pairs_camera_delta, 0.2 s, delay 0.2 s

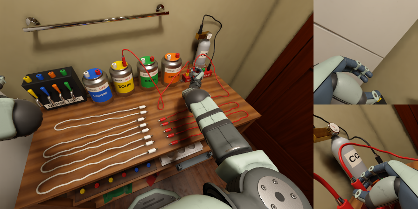R 243 -229 854, -33 -67 66, 94 -32 15, 10, tips 16 29 103, 21 52 105, 6 51 105, -8 37 47. L -450 -65 355, -29 -68 67, 95 -26 15, 27, tips 13 -20 104, 20 -59 105, 5 -59 105, -8 -34 56. Base. Head -20 50. Camera 584, 0 -64 -77

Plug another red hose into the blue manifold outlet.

R: position x=+2 y=+6 z=+5 rotation rx=-0.8 ry=-0.1 rz=+0.1 grip=-10 thumb thumb_x=-4 thumb_y=+23 thumb_z=-10 index index_x=-3 index_y=-14 index_z=-6 middle middle_x=-2 middle_y=-11 middle_z=-5 ring ring_x=+0 ring_y=+0 ring_z=+0 | L: position x=+0 y=-1 z=+1 rotation rx=-0.1 ry=-0.1 rz=+0.0 thumb thumb_x=-1 thumb_y=+1 thumb_z=+0 index index_x=+0 index_y=+0 index_z=+0 ring ring_x=+0 ring_y=+0 ring_z=-1 | base forward=+0 left=+0 turn_left=+0.0
